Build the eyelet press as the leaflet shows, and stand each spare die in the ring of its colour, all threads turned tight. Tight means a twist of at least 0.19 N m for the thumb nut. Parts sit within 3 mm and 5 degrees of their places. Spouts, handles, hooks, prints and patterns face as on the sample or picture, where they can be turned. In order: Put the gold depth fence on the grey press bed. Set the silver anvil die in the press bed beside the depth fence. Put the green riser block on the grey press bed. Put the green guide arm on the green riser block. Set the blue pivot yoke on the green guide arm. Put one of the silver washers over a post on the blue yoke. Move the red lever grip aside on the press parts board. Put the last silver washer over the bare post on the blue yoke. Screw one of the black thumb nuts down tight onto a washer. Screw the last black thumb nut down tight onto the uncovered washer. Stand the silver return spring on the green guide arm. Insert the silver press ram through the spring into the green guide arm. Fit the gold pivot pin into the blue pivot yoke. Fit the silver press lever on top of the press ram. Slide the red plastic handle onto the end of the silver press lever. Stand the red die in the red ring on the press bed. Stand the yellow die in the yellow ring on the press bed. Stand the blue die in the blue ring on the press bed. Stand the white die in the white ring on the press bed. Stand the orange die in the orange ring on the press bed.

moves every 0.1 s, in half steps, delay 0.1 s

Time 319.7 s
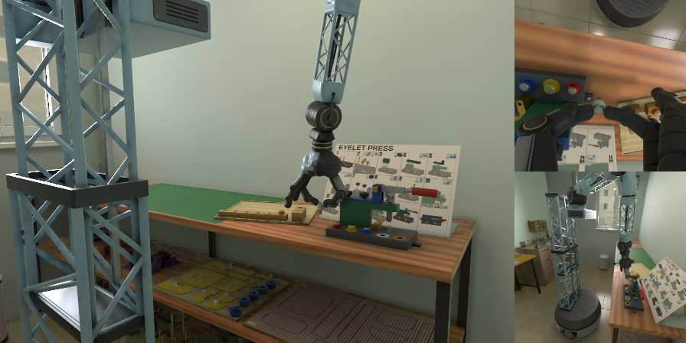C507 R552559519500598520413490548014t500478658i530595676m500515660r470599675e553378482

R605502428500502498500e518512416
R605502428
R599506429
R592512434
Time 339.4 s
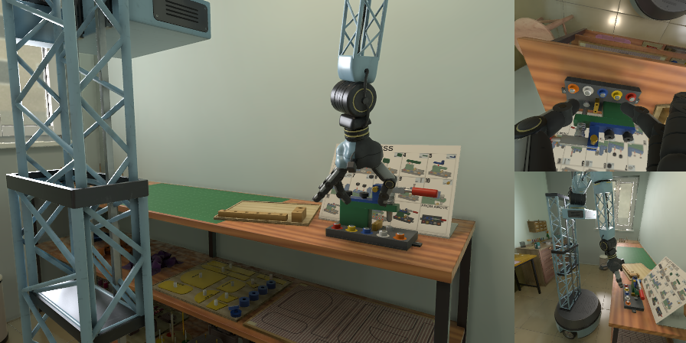C507 R570547488520594529413503549070t500452675i530622659m500546677r470625657e554369444

hold
hold
hold
hold
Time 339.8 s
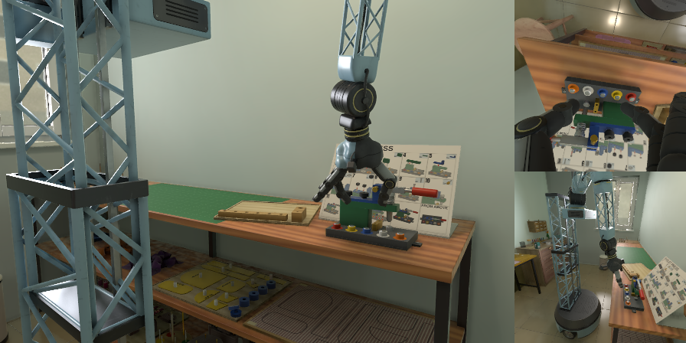C507 R570547488520594529413503549070t500452675i530622659m500546677r470625657e554369444

done
